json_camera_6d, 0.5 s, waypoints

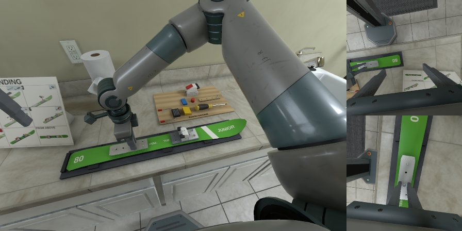R -169 120 540, 0 69 72, -25 -70 67, 20. L -452 25 322, 0 69 72, -97 17 -16, 128. Base. Head -14 46. Camera 525, 0 -69 -72
{"right": {"position": [-0.169, 0.120, 0.540], "rotation": [-0.969, 0.176, -0.171, -0.246, -0.700, 0.670], "gripper": 0.020}, "left": {"position": [-0.452, 0.025, 0.322], "rotation": [0.236, 0.700, -0.674, -0.972, 0.169, -0.165], "gripper": 0.128}, "base": [0.000, 0.000, 0.000], "head": [-0.237, 0.803]}

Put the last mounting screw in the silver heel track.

{"right": {"position": [-0.144, 0.081, 0.529], "rotation": [-0.969, 0.177, -0.170, -0.245, -0.701, 0.670], "gripper": 0.020}, "left": {"position": [-0.453, 0.025, 0.322], "rotation": [0.236, 0.700, -0.674, -0.972, 0.169, -0.164], "gripper": 0.128}, "base": [0.000, 0.000, 0.000], "head": [-0.236, 0.800]}
